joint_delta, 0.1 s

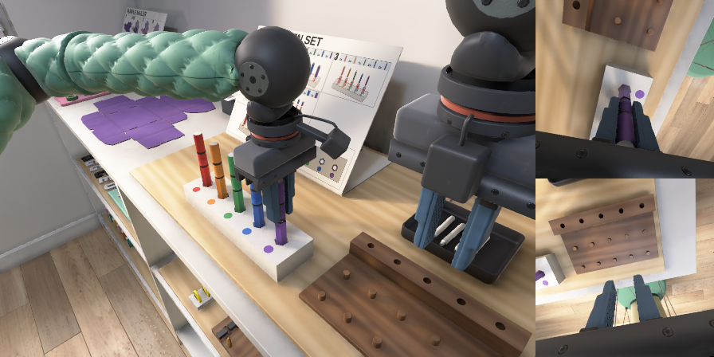R joints 125 41 -102 128 -62 84 -87, 533 -83 211, 0 0 -100, -18 -98 0, 24. L joints 101 49 -88 129 102 -94 -17, 573 139 118, 0 0 -100, -99 14 0, 17. Torso joints 485. Camera 277 -103 435, 62 55 -56, 63 -78 -6

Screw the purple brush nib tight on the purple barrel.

L482499519500494488233495
